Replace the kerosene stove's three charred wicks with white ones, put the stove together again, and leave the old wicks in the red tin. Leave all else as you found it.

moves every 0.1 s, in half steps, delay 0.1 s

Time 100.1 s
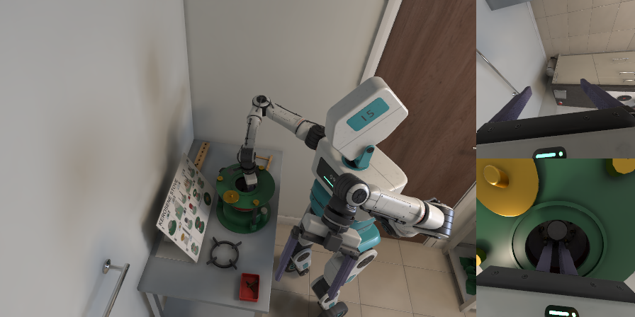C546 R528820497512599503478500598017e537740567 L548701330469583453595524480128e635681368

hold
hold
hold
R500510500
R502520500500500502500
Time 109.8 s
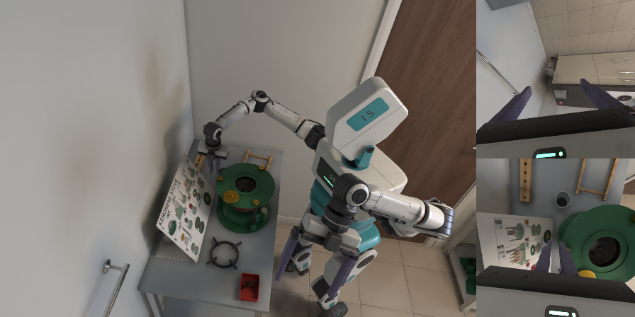C546 R483794510502600505596500471020e534729561 L548701330469583453595524480128e635681368

R461508599493556505500
R459516599495558505500e526512532
R457522597495562507500
R456534592495566507500
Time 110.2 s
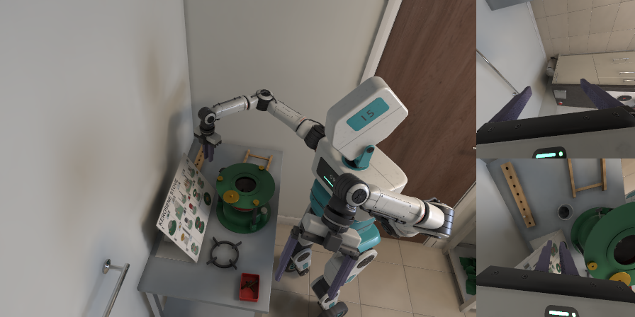C546 R474796532500600499575500434020e539733569 L548701330469583453595524480128e635681368

R456548588495568509500
R458562579497564510500
R461574569499558510500
R466586553499546508500
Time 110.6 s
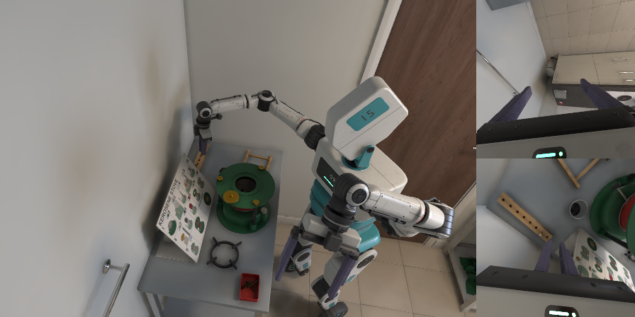C546 R465806551493600497534499406020e542737573 L548701330469583453595524480128e635681368

R472594540499534506500e486514486
R476592525501522504500e481518481
R482580511501512504500e479520479
R489560504e484516483
